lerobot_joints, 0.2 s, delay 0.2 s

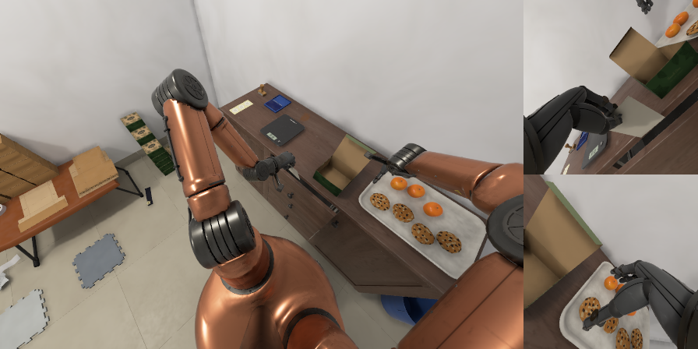R joints -19 52 1 90 100 -28 -97, 594 8 987, 0 0 -100, 100 0 0, 81, tips 13 -10 103, 18 89 104, 3 90 105, -11 90 102. L joints 69 43 32 143 -24 -56 -44, 408 286 922, 44 -1 -90, -90 1 -44, 0, tips 13 -34 104, 20 -42 105, 6 -43 105, -8 -36 46. Torso joints 170. Camera 27 51 1544, 35 39 -85, 74 -67 0
{"right_j1.pos": -19.3, "right_j2.pos": 51.9, "right_j3.pos": 0.6, "right_j4.pos": 90.2, "right_j5.pos": 100.4, "right_j6.pos": -28.2, "right_j7.pos": -97.2, "right_grip.pos": 100, "right_thumb_x.pos": 12.5, "right_thumb_y.pos": -10.3, "right_thumb_z.pos": 103.3, "right_index_x.pos": 17.8, "right_index_y.pos": 89.0, "right_index_z.pos": 104.3, "right_middle_x.pos": 3.3, "right_middle_y.pos": 89.6, "right_middle_z.pos": 105.3, "right_ring_x.pos": -10.6, "right_ring_y.pos": 89.9, "right_ring_z.pos": 102.2, "left_j1.pos": 68.6, "left_j2.pos": 43.0, "left_j3.pos": 31.9, "left_j4.pos": 143.4, "left_j5.pos": -23.5, "left_j6.pos": -55.8, "left_j7.pos": -44.2, "left_grip.pos": 0, "left_thumb_x.pos": 12.7, "left_thumb_y.pos": -33.7, "left_thumb_z.pos": 103.7, "left_index_x.pos": 20.3, "left_index_y.pos": -41.9, "left_index_z.pos": 104.8, "left_middle_x.pos": 5.6, "left_middle_y.pos": -42.7, "left_middle_z.pos": 104.7, "left_ring_x.pos": -8.3, "left_ring_y.pos": -35.8, "left_ring_z.pos": 46.5, "t1.pos": 169.7}

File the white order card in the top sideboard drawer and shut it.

{"right_j1.pos": -19.3, "right_j2.pos": 51.9, "right_j3.pos": 0.6, "right_j4.pos": 90.2, "right_j5.pos": 100.4, "right_j6.pos": -28.2, "right_j7.pos": -97.2, "right_grip.pos": 100, "right_thumb_x.pos": 12.5, "right_thumb_y.pos": -10.3, "right_thumb_z.pos": 103.3, "right_index_x.pos": 17.8, "right_index_y.pos": 89.0, "right_index_z.pos": 104.3, "right_middle_x.pos": 3.3, "right_middle_y.pos": 89.6, "right_middle_z.pos": 105.3, "right_ring_x.pos": -10.6, "right_ring_y.pos": 89.9, "right_ring_z.pos": 102.2, "left_j1.pos": 67.3, "left_j2.pos": 49.9, "left_j3.pos": 30.1, "left_j4.pos": 140.0, "left_j5.pos": -24.3, "left_j6.pos": -60.2, "left_j7.pos": -45.5, "left_grip.pos": 0, "left_thumb_x.pos": 13.8, "left_thumb_y.pos": -44.9, "left_thumb_z.pos": 99.5, "left_index_x.pos": 18.4, "left_index_y.pos": -36.1, "left_index_z.pos": 102.4, "left_middle_x.pos": 4.5, "left_middle_y.pos": -37.7, "left_middle_z.pos": 101.7, "left_ring_x.pos": -8.3, "left_ring_y.pos": -35.3, "left_ring_z.pos": 46.8, "t1.pos": 169.7}
